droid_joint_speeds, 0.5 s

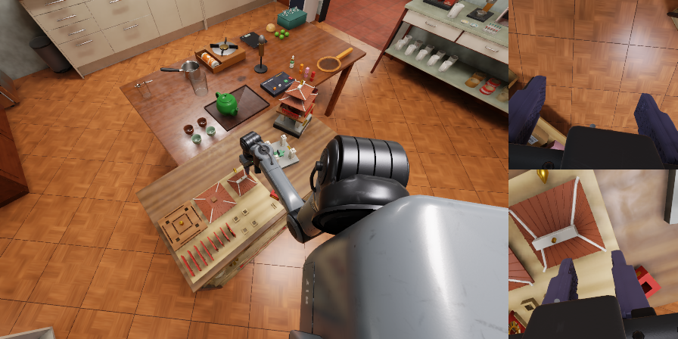R joints -2 -3 54 96 -13 -93 9, 271 -538 935, -1 0 -100, -77 -64 0, 38. L joints -1 -4 43 111 -7 -108 -36, 320 480 1028, 0 0 -100, 0 -100 0, 94. Torso joints 655. Base. Head -80 60. Camera 172 -65 1772, 9 -49 -87, -98 -18 0

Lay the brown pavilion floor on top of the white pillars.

[-0.03, 0.04, -0.70, -0.05, 0.17, 0.05, 0.42, 0.60, 0.00, 0.00, 0.00, 0.00, 0.00, 0.00, 0.00, 0.00, 0.000, 0.000, 0.000, 0.000, 0.00, 0.00]
